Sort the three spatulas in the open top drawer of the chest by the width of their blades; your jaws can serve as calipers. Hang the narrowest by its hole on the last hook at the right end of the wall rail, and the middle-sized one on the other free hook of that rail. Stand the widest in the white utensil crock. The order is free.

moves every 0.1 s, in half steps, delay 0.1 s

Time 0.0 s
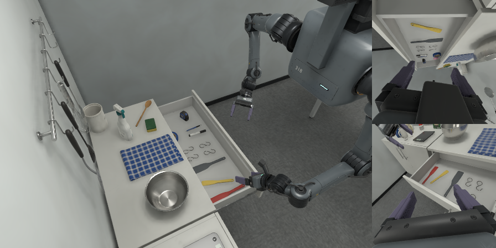C547 R576762499469555423409505541094e596653582 L566763399451566557413469461094e670709381

hold
R500506500 L500506500
R500516500e500518500 L500518500e500518500
R500526500e498526500 L500526500e500530500
R500524500e496526500 L500524500e500530500
R500512500 L500512500
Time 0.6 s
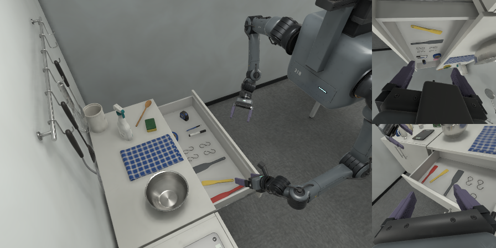C547 R577767499469555423409505541094e596658582 L566768399451566557413469461094e670714381

hold
hold
hold
hold
R485520489504508498460 L495484484496500506500
R467540476508518496460 L490464464493500514500
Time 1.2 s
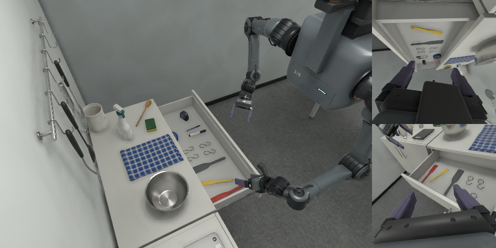C547 R576768499468556423409505541094e597660582 L566768399451566557413469461094e670714381

R448562458514528491460 L489442442487504523500
R436576449517534487500 L487424431485506527500
R429580443519538485461 L487416427483508527500e517488445
R427578441521538483500 L491412430483508527500e519482431
R429574441523538479500 L493412432483508525500e517480433
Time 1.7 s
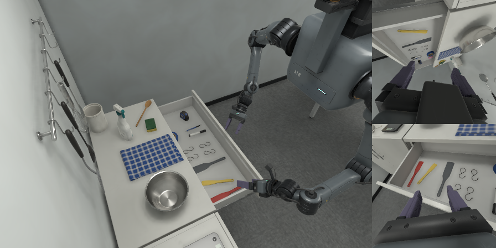C547 R560787486455569444426506567054e606683570 L563749383439561550421446471094e675711369

R429570441523538477500 L495412434483508525500e519472427
R431564441525538477500 L495410438483508523500e515470431
R439556441525536475500 L497408438483508521500e513464429
R454540454519528479500 L497406442485508519500e513458425
R469526469513518485500 L502408448487508515500e507458432
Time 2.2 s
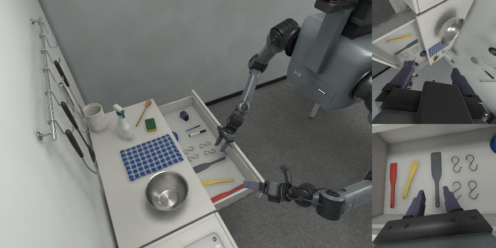C547 R543803471457586473452503587046e604702549 L562727367431556546432428486094e678705354

R485514489508510492500 L504426462490506510500e505460442
R494504498504504496500 L505448474492504506500e510462449
L503474488e507476470
hold
R500498502 L500500500
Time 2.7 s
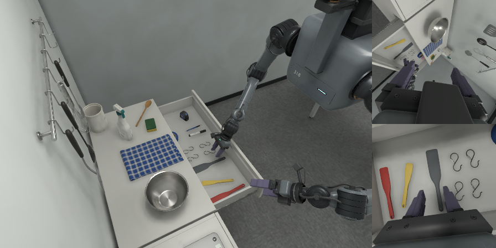C547 R539807467462591483460500592046e602707539 L562709357429554544438422496094e680695339

hold
R500504500
R496518500
R490536500
R486560503
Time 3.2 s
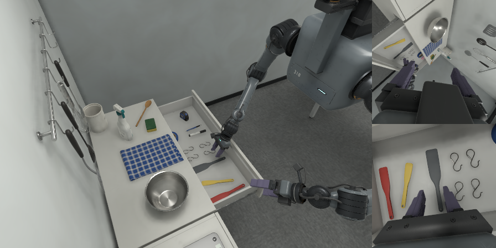C547 R538809467461591483460500592046e601708537 L562710357429554545438422495094e680695339

R484576505
R490580502
R494574500
R498558500
R500542500
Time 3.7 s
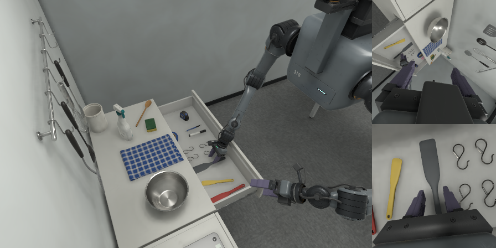C547 R535827468461591483460500592046e596712525 L562710357429554544438422495094e680695339

R502522502
hold
hold
hold
R500502500
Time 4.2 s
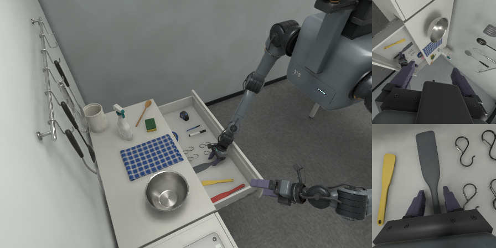C547 R535833468461591483460500592046e594713520 L562710357429554545438422495094e680695339

R500506500
R500508500
R500510498
R500510500
R498510500
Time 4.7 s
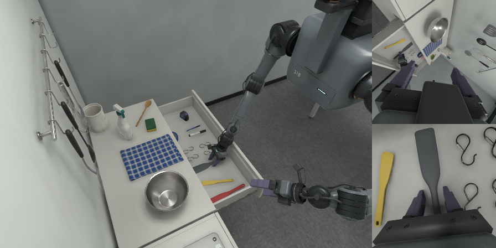C547 R535835468461591483460500592046e594713517 L562710357429554544438422495094e680695339

R500510500
R500500500
hold
hold
hold
hold
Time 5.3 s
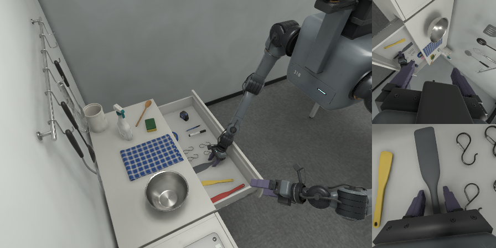C547 R535836468462591483460500592046e593713516 L562710357429554545438422495094e680695339

hold
R500500500500500500460
R500500500500500500460
R500500500500500500460
hold
hold
R500500500500500500467
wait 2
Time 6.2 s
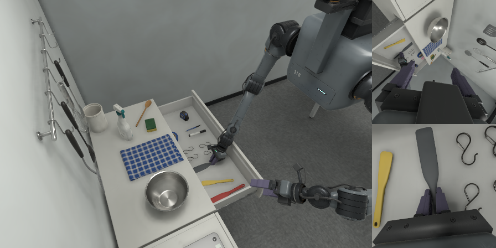C547 R535836468461591483460500592015e593713516 L562710357429554545438422495094e680695339

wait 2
R502482500
R506460502
R506436506
R508418508500502500500
R505406512498512498500
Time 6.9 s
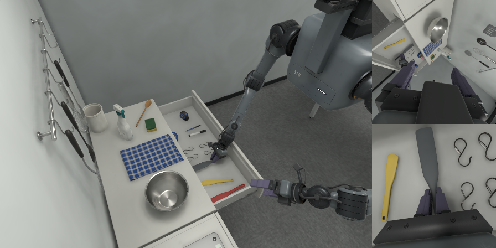C547 R536825469462591483460500592015e597710530 L563710357429554545438422495094e680695339

R501406518498526496500e535482556
R495428524500540492500
R491452528500550490500
R487466529500556490500
R487472531500556490500
